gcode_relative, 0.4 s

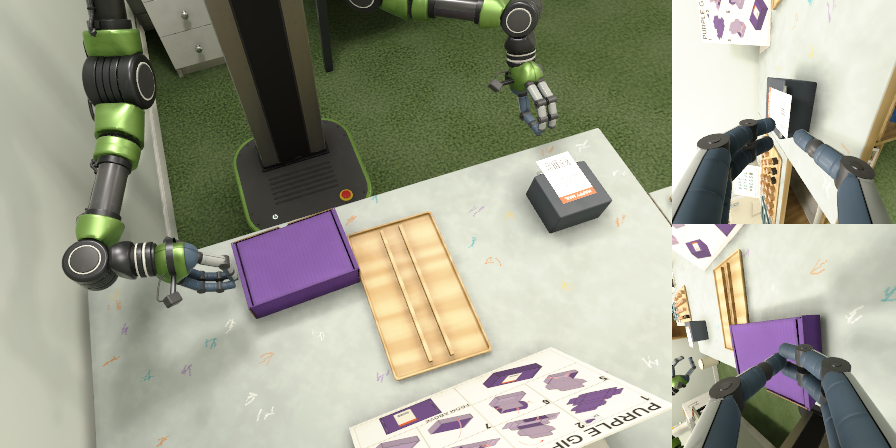R 645 -219 134, 16 61 -77, 2 -79 -62, 0, tips 0 -6 145, 12 3 146, -12 3 146. L 510 506 112, 91 0 -41, -41 0 -91, 20, tips 0 19 145, 12 -18 146, -12 -18 146. Base. Camera 1051 -63 974, -47 7 -88, 30 95 -8

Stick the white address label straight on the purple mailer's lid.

T1 G91 G1 X0.0 Y0.0 Z0.0 A0.0 B0.0 C0.0 S0.2
T2 G91 G1 X37.5 Y3.7 Z-24.2 A0.1 B-7.3 C0.3 S20.4
